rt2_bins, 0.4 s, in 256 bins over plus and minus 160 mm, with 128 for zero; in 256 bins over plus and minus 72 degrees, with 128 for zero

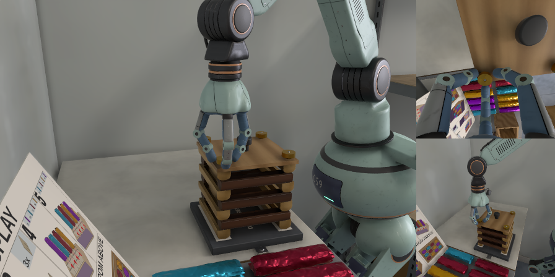R 433 227 196, 0 1 -100, -76 64 0, 32, tips 0 -24 147, 21 12 147, -21 12 147. Base. Camera 637 850 444, -25 -92 -31, -96 27 0

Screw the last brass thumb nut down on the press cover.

0 128 128 128 128 128 211 198 128 128 128 128 128 128 128 128 128 128 128 128
